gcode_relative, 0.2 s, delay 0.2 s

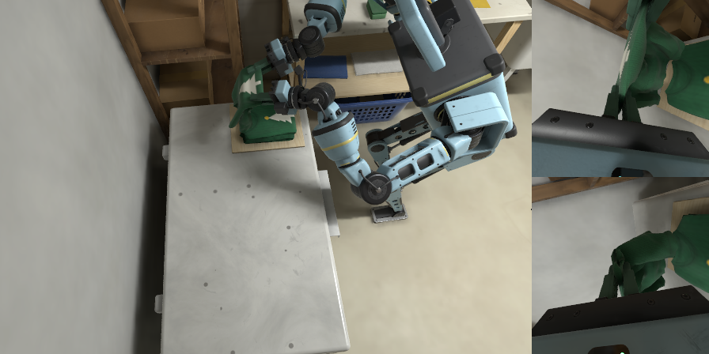R 709 -4 1072, 91 15 -38, -38 0 -92, 11. L 706 112 1075, 87 -34 -35, -37 -1 -93, 8. Base. Camera 712 853 1940, -2 -48 -88, -100 8 -3

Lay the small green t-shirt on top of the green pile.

T1 G91 G1 X10.5 Y-2.0 Z-7.9 A0.0 B0.0 C0.0 S9.1
T2 G91 G1 X10.5 Y-2.4 Z-7.9 A0.0 B0.0 C0.0 S5.3
